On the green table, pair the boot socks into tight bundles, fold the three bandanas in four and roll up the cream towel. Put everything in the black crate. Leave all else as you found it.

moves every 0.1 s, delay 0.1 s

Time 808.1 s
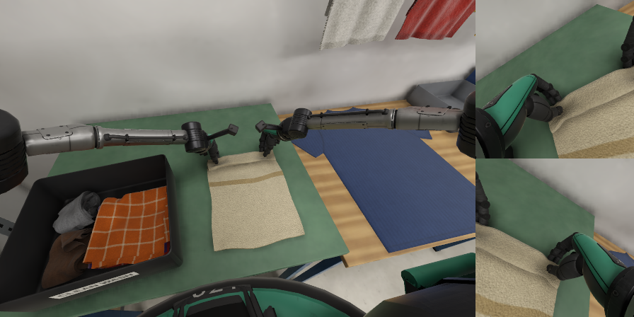C550 R525630368484598488480508598006t516533625i524555626m507555626r490540566l479539560e596540302 L481630360520598496521492402008t516466625i524444626m506443626r490460566l478461560e418541288 E489549

Rt499506499m499497499 Li500508498m500506499
Rt500512497i499495498m499495497r500500499l500500499 Li499507498m500507499
Rt500517495i498494498m499494496r500500497l500500497 Lm500506499
Rt501520493i497493497m499492495 Lm500506499
Rt501519494r500500497 Lt500491498m500503498l500500499
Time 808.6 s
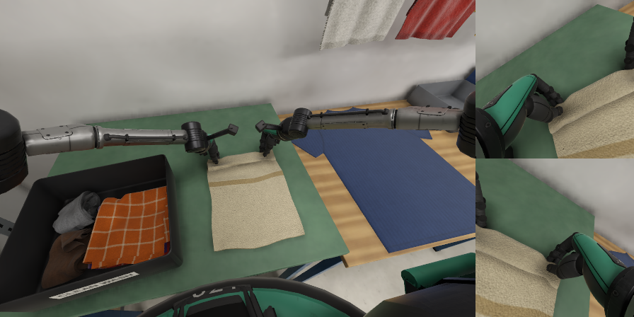C550 R525630368484598488480508598002t516534626i524551626m506552626r490540565l479539558e596540302 L481630360520598496521492403004t516468625i525450626m506448626r490460566l478461560e418541288 E489549

Rm500492496r500500497l501500498 Lt500486496i498506498m499505497r500500497l501500497
Rt501518494l501501498 Lt501482495i497508497m499506496
Rr500500497l500501498 Li497508497r500500497l501499497
Rr500500497l500500498 Lr500500497l501500497
Rl500500498 Lm500507496r500500497l501500498
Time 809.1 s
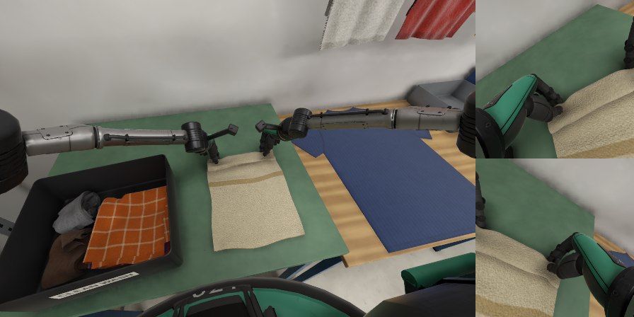C550 R525630368484598488480508598001t516535625i523551626m507552626r490540561l479540555e596540302 L481630360520598496521492403002t516466625i524450626m506449626r490460563l479461557e418541288 E489549

Rr500501497l500501498 Lr500500497l500500498
Rl500501498 Lt501483495r500500497l500500498
Li497508497l500500498
Rr499501499l500501499 Lr500499497l500499498
hold
